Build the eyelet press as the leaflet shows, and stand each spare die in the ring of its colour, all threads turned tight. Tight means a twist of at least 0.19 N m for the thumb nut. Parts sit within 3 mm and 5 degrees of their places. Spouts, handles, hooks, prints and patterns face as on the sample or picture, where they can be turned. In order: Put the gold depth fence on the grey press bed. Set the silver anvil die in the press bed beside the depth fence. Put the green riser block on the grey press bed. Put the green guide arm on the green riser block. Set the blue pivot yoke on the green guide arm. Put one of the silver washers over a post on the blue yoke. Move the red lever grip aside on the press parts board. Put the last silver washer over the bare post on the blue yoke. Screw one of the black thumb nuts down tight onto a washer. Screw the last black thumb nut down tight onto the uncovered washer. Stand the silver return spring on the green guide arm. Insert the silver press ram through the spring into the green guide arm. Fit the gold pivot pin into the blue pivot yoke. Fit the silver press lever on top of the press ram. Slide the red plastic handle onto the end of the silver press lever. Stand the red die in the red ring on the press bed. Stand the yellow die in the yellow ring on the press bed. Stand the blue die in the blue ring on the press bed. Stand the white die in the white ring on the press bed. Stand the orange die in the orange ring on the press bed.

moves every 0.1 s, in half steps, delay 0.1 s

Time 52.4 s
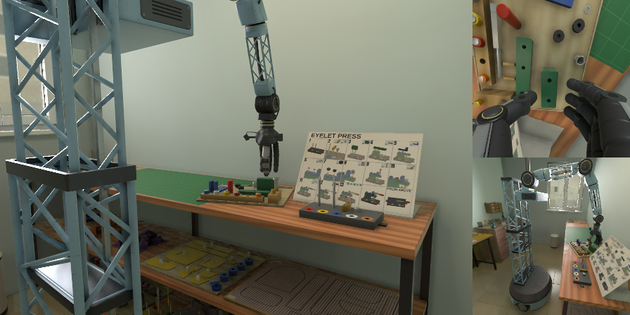C507 R531556599501600504522496597053t500461676i530537678m500537678r470537678e506381554

R500500500
hold
R500500500
R500506498
R500514498498500500500
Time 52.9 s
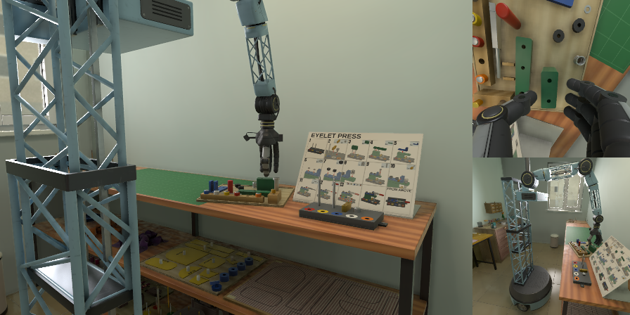C507 R531556599501600504522496597053t500461676i530537678m500537678r470537678e507381554

R500524496
R500532496498498500500
R500536496
R500534498
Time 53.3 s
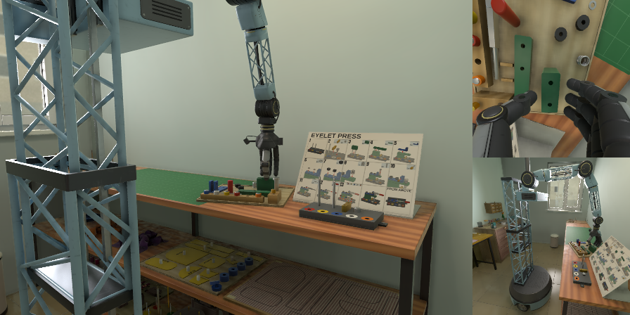C507 R531560599501600503522497598053t500461676i530537678m500537678r470537678e507385555

R500524500
R498514500t500503500i500498500m500498500r500498500
R500504500t500505500i500495500m500495500r500495500
R500502500t500505500
